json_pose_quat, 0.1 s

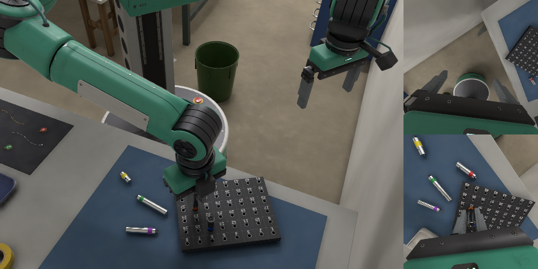R 727 -191 53, -1 0 -100, -13 99 0, 20. L 680 137 179, 0 0 -100, 0 -100 0, 110. Camera 1106 -371 729, -59 30 -75, 44 90 1
{"right": {"position": [0.727, -0.191, 0.053], "rotation": [0.003, 0.066, -0.998, 0.000], "gripper": 0.020}, "left": {"position": [0.680, 0.137, 0.179], "rotation": [0.000, -1.000, -0.001, 0.001], "gripper": 0.110}}

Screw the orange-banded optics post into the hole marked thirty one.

{"right": {"rotation": [0.003, 0.322, -0.947, 0.000]}}
